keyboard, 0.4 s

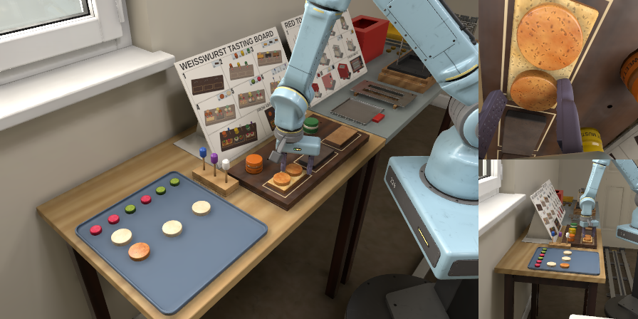R 121 598 823, 0 100 -1, -98 0 19, 54. Camera 647, 0 57 82, 100 0 0

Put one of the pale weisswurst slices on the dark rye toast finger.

> a2 r10 z3
